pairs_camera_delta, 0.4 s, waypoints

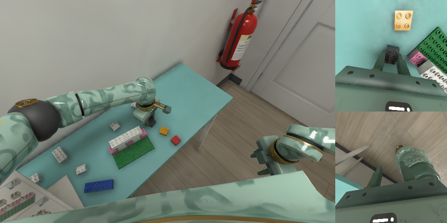R 316 183 536, -1 53 85, 12 84 -53, 48. L -81 41 688, -1 54 84, -55 70 -46, 30. Base. Head -9 57. Camera 622, 0 -54 -84

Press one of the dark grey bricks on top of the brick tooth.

R: position x=+0 y=+0 z=+0 rotation rx=+0.0 ry=+0.3 rz=-0.1 | L: position x=-3 y=-13 z=-27 rotation rx=+0.3 ry=+0.0 rz=-0.1 grip=-30 | base forward=+0 left=+0 turn_left=+0.0
